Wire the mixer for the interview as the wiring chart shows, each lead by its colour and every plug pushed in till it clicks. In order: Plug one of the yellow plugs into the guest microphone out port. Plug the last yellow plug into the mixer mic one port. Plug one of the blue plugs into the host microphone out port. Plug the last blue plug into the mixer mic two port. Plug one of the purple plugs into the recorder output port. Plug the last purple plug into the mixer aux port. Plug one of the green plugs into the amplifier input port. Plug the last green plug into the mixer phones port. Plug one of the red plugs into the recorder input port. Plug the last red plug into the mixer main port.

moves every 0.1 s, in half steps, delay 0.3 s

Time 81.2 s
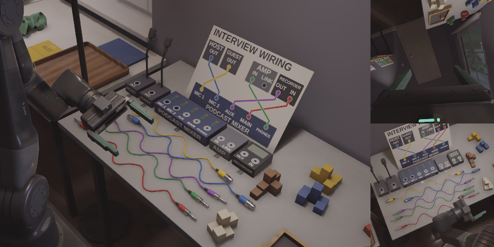C539 R473667440575515435566477571110e410582433

hold
B497504500
B489514500
B481525500
B478529500
B482524500
B491512500
R507502498
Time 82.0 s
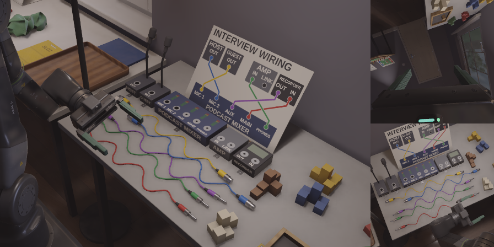C539 R464667441575515435566477571110e403582434

hold
hold
hold
hold
hold
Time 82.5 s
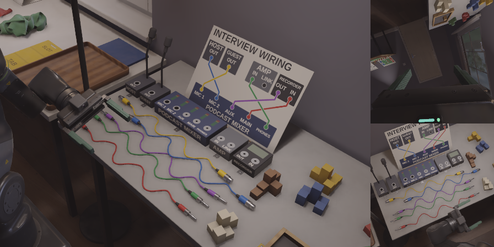C539 R458667442575515435566477571110e396582435

hold
R500500500503502499500
R501502504507504498500
R501506511514508496500
R500510517523514493500
R502512526531520490500
R501516534538526488500
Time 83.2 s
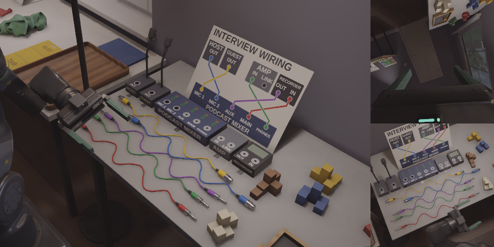C539 R458667443574516435567475570110e396582436

R499520544545530486500
R499522552552536484500
R495524562556542484500
R493526574559548482500
R493526587560554480500
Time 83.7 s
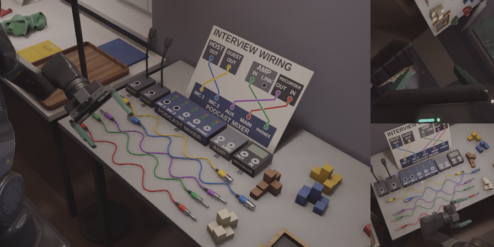C539 R458671451562531428575449543110e397584441

R493526599562558481500
R491524611563564484500
R490518621562568486500
R490510632561570489500
R490500638557572494500
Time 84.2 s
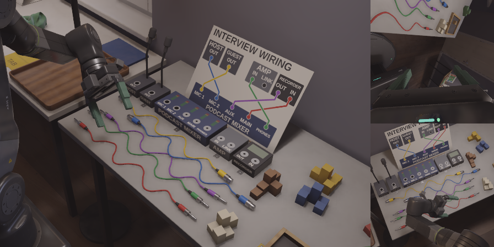C539 R457679474536563431566431471110e402587450

R491490643556574498500
R492480645552572503500
R493468643548570508500
R492458639544566513500
R493448631540562518500
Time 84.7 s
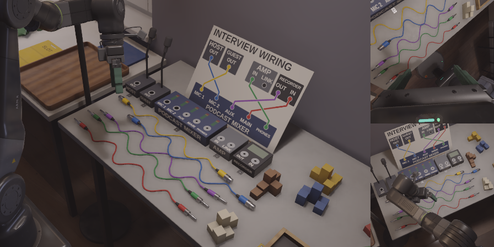C539 R454681511504592461516461409110e407592461

R494440621537556521500
R494438608532550524500
R494436595529544525500
R495438581526538524500
R496440566520532522500
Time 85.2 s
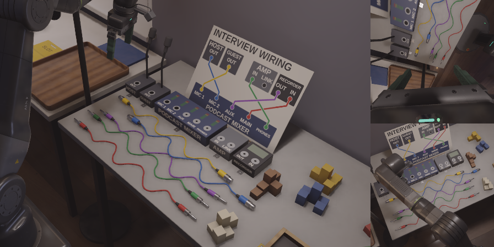C539 R453669549480598504459496409110e414598469

R494446553517524519500
R494456540513518517500
R496466528510514514500
R499478516507510509500
R498488506
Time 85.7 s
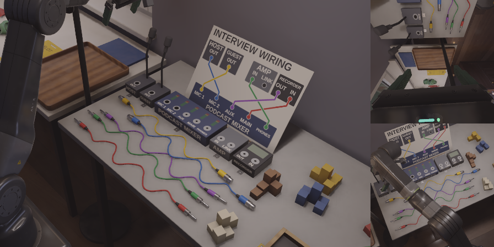C539 R451652571467589533431501428110e418602474

hold
hold
R501498496
hold
hold
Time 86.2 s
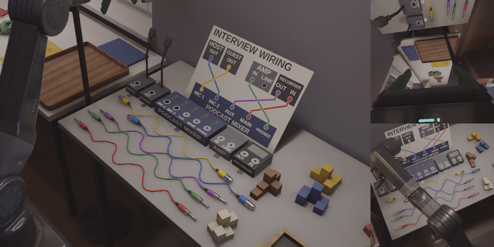C539 R451648576464584540426500433110e419604475

hold
R499496496
hold
hold
R499498496
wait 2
R499502497
R499510497e502512501
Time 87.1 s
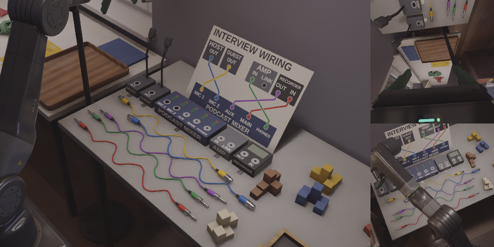C539 R451647576464584540426500433110e419603475

R499518497e502524501
R499526497e502532501
R501532498e502538501
R501540496e502542501
R499548496e500542500
R499550497e500542500
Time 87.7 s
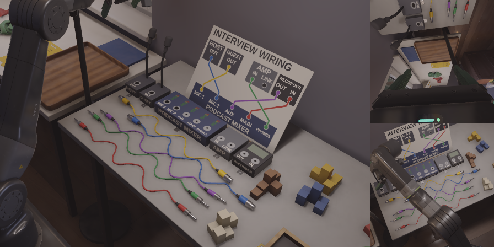C539 R451652576464584540426500433110e419607475

R499544497e502542501
R499538497e502542501
R499536496e502542501
R499538496e502542501
R501540498e502542501
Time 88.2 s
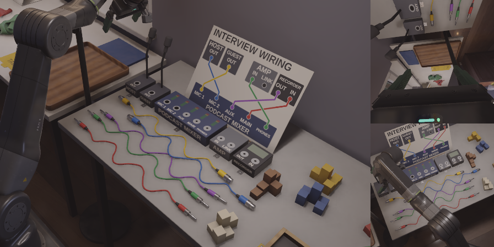C539 R451665576464584540426500433110e419619475

R501538498e501542503
R499540497e502542501
R499538497e500542500
R499538497e502542501
R499538497e502542501
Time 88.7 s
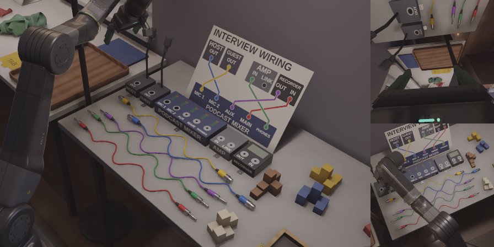C539 R451676576464584540426500433110e419630475

R501540498e502542501
R501538498e502540501
R499536496e500540500
R499538496e500542500
R501540498e501544503
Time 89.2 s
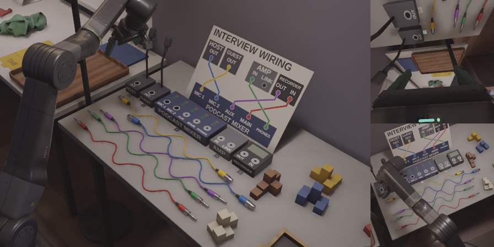C539 R451687576464584540426500433110e419641475

R501540498e501542503
R499538497e500540500
R499536497e500540500
R499534497e501542503
R501538498e501542503
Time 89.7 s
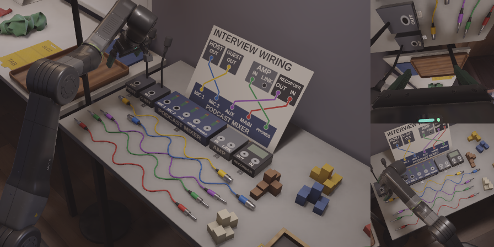C539 R451699576464584540426500433110e419653475

R501538498e502540501
R499536497e500540500
R499536497e500542500
R499534497e501542503
R501528498e501542503
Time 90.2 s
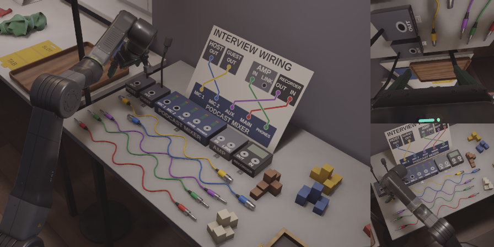C539 R451709576464584540426500433110e419664475

R501518498e501532503
R501510498e502516501
hold
hold
R499500497
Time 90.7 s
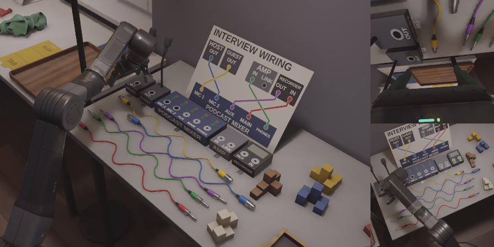C539 R451718575464584540426500433110e419674475

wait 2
R499502496500500500460
R500508494500500500460
R499514491500500500460
R498520489
R498522487500500500460
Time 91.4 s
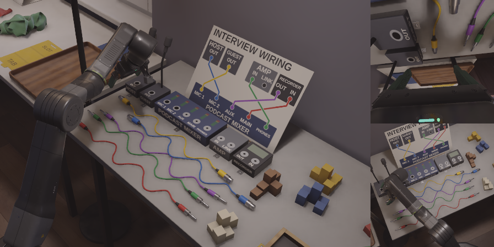C539 R451719575464584540426500433110e419674474

R498524487500500500460
R498524489500500500477
R499526491
R499536491
R499546491
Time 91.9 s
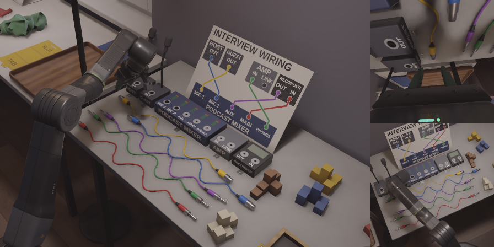C539 R451725573464584540426500433035e419673472

R498546493
R499540497
R499528497
R501516498
hold
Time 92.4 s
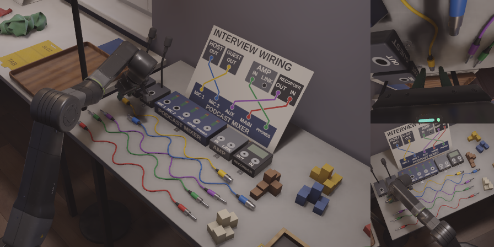C539 R450735571464584540426500433032e419672471

hold
R499498497500500500468
hold
hold
hold
hold
